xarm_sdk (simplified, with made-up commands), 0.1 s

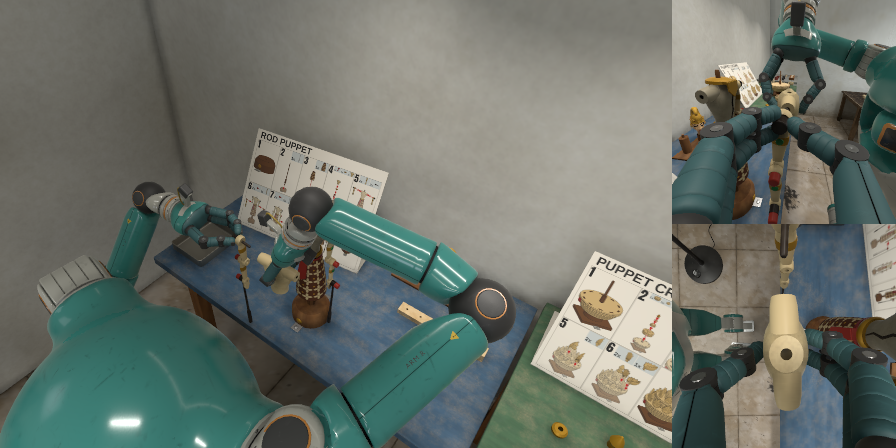R 347 43 293, 2 37 -93, 100 6 5, 34, tips 0 -26 145, 12 25 147, -12 25 146. L 342 166 315, 13 -99 -1, -99 -13 0, 5, tips 0 11 145, 12 -11 147, -12 -12 147. Base. Camera -80 -380 991, 60 41 -69, 60 -80 4
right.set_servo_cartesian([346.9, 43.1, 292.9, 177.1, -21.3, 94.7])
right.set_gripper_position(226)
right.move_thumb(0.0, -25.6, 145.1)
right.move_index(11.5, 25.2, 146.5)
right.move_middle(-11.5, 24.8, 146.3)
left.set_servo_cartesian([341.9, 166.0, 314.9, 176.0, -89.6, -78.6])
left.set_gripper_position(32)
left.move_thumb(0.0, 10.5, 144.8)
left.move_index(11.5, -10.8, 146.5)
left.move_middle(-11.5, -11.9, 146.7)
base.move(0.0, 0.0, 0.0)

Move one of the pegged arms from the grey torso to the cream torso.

right.set_servo_cartesian([346.4, 56.0, 300.9, 177.0, -22.0, 91.7])
right.set_gripper_position(125)
right.move_thumb(0.0, -10.5, 140.1)
right.move_index(11.5, 12.5, 142.8)
right.move_middle(-11.5, 13.0, 142.9)
left.set_servo_cartesian([342.6, 165.1, 315.2, 179.8, -89.6, -82.4])
left.set_gripper_position(0)
left.move_thumb(0.0, -2.3, 138.9)
left.move_index(11.5, 1.0, 141.5)
left.move_middle(-11.5, 1.0, 140.8)
base.move(0.0, -0.1, 0.0)
